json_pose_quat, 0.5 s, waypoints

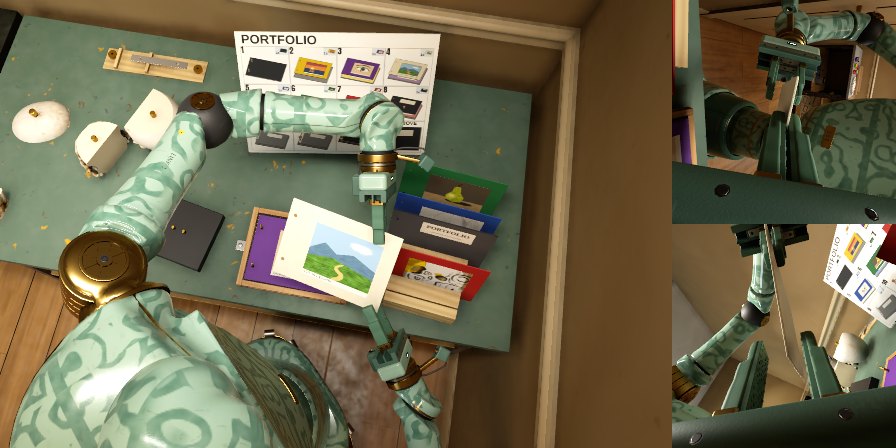R 351 33 981, 14 92 36, 48 25 -84, 31. L 430 122 1048, -47 -73 -49, -49 -25 84, 1. Base. Camera 212 -58 2019, 17 24 -96, 82 -58 0
{"right": {"position": [0.351, 0.033, 0.981], "rotation": [0.786, -0.561, -0.087, -0.245], "gripper": 0.031}, "left": {"position": [0.430, 0.122, 1.048], "rotation": [0.499, 0.787, -0.356, -0.074], "gripper": 0.001}, "base": [0.000, 0.000, 0.000]}

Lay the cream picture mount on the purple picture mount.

{"right": {"position": [0.352, 0.033, 0.981], "rotation": [0.786, -0.562, -0.087, -0.245], "gripper": 0.001}, "left": {"position": [0.430, 0.122, 1.049], "rotation": [0.498, 0.787, -0.356, -0.074], "gripper": 0.000}}
